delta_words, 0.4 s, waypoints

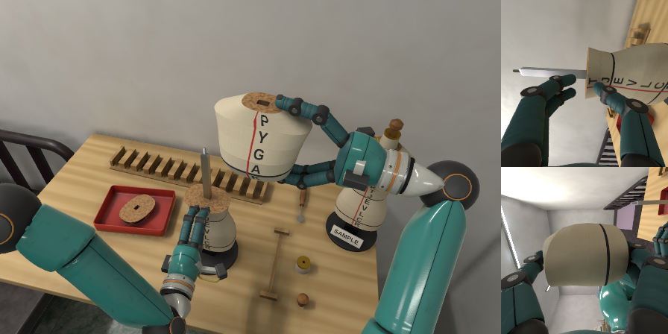R 60 325 389, -94 -1 35, 0 100 3, 105, tips 0 -66 145, 12 56 146, -12 56 146. L -79 602 449, 16 0 99, 1 100 0, 25, tips 0 22 146, 12 -20 146, -12 -20 146. Base. Camera 834, 3 70 71, 100 -5 0

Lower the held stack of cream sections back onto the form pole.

R up 1 tipaway 0 close 15t500515502i500487500m500485501 L left 1 up 1 near 3 open 2t500501500i500499500m500499500 B500500500
